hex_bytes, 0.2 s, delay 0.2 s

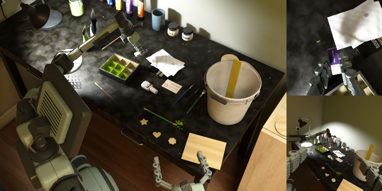R 72 897 522, -16 7 99, 99 4 15, 116. L -55 1204 1315, 30 93 20, 55 0 -83, 21. Camera 1274, -2 76 64, 100 3 0

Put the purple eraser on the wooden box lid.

8008008008008008000007BAA477AF7B48078E0E40
